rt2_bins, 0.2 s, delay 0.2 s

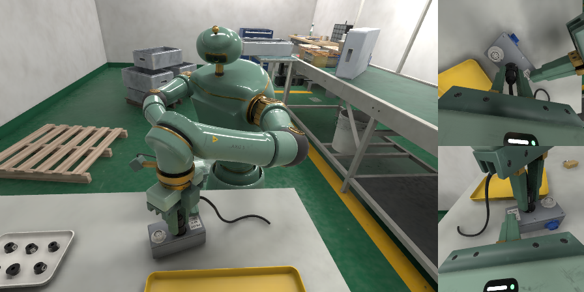R 590 356 59, 37 84 -40, 92 -40 0, 0. L 644 372 70, 1 -1 -100, -97 -22 -1, 23. Camera 821 659 466, -61 -60 -52, -72 69 4

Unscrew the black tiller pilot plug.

0 128 128 128 128 128 128 255 128 128 128 128 128 207 218
